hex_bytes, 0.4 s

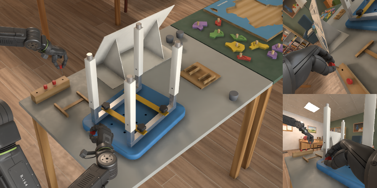R -169 1089 1024, -54 55 65, 37 -53 76, 7, tips 12 27 104, 19 45 105, 5 49 105, -9 36 47, -18 35 43. L -344 1081 1418, 1 100 1, -80 1 -61, 8, tips 13 -27 104, 20 -46 105, 6 -49 105, -8 -34 48, -18 -35 43. Base. Camera 1203, 1 66 75, 100 -1 0

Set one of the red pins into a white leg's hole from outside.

87D84686080E558576FFF800800800800800800800800800800800800800800800800800800800800800FFF800800800800800800800800800800800800800800800800800800
